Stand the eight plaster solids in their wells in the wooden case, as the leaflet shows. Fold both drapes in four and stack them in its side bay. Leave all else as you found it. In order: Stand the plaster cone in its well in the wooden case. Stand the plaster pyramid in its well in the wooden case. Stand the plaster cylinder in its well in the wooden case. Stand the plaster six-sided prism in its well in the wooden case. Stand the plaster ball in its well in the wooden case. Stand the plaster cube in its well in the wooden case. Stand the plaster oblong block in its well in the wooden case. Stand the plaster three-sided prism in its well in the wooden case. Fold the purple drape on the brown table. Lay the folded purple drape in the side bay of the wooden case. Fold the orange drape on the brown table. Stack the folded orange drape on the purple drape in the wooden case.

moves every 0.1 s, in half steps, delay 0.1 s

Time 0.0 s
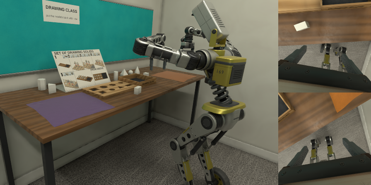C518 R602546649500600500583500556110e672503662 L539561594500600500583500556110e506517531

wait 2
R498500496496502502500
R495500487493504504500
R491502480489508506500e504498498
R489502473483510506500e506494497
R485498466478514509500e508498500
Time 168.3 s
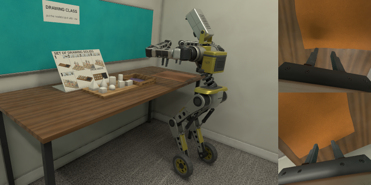C518 R616577775496600507434492575044e688523764 L571577725496600508566508425044e529538666

R552520535490470493500 L534520458490470493500
R540516527494478495500 L526514470491478495500
R527510518496484496500 L518510478493484496500e499498499
R513504510 L508504488e497490500
Re500508500
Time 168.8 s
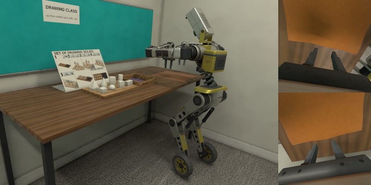C518 R626581782500600500420500559044e696525763 L578581717500600500581500441044e529539665

L500500500
hold
hold
hold
R500522500 L500522500
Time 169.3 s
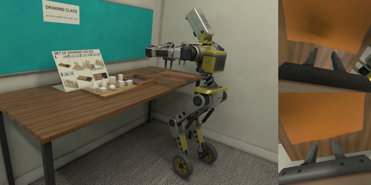C518 R626581782500600500420500559044e696526763 L578581716500600500580500441044e529537665

R500548500500498500500 L500548500
R501570501 L500570500
R501580501 L501580499
R500572500e496524502 L501572499
R499554499e496514502 L500554500
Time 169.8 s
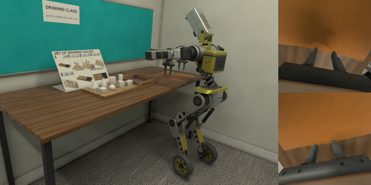C518 R627597782501600500419501559044e696532764 L579597716500600499580500441044e529545664

R500538500 L500538500
R500528500 L500528500
R500516500 L500516500
hold
L500504500500498500500
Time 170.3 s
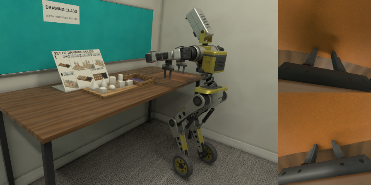C518 R627605782500600500419500559044e695535764 L579604716500600500580500441044e530550663

R500504500500500500490 L500502500500498500490
R500504500500500500490 L500502500500500500490
R500504500500500500490 L499504499500500500490
R500504500500500500490 L499504499500500500490
R500504500500500500490 L499502499500500500490
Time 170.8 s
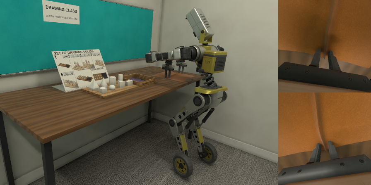C518 R626605782500600500419500559024e695535764 L579604716500600501581500441024e530550663

R500504500500500500490 L500504500500500500490
R500504500500500500490 L500504500500500500490
R500504500500500500493 L500504500499500501493
R500504500500500500493 L500504500499500501494
R501504499500500500495
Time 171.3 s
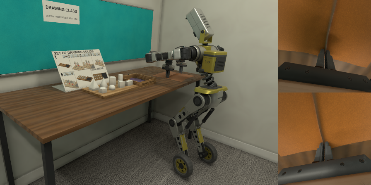C518 R626605782500600500419500559004e695535764 L579604716499600500581501441003e530550663

L499502499499500499495
hold
R501502501
R501496501 L500496500
R500486500 L500486500
